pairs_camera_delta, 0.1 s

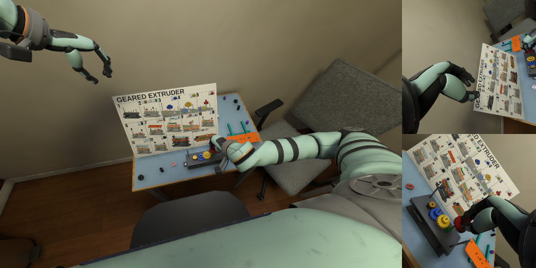R 55 57 608, -7 39 92, -46 -83 32, 2, tips 11 30 104, 20 43 105, 6 46 105. L -255 -147 371, -1 52 85, -59 69 -43, 20, tips 13 -23 105, 20 -56 105, 5 -56 105. Base. Head -13 54. Camera 678, 2 -53 -85

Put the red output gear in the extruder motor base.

R: position x=-1 y=+0 z=+1 rotation rx=-1.1 ry=+1.3 rz=-0.8 grip=-2 thumb thumb_x=+0 thumb_y=+9 thumb_z=-3 index index_x=-1 index_y=-1 index_z=+0 middle middle_x=-1 middle_y=-9 middle_z=-5 | L: position x=+0 y=+0 z=+0 grip=+1 thumb thumb_x=+0 thumb_y=+0 thumb_z=+0 index index_x=+0 index_y=+0 index_z=+0 middle middle_x=+0 middle_y=+0 middle_z=+0 | base forward=+0 left=+0 turn_left=+0.0 | head pan=+0.0 tilt=-0.1
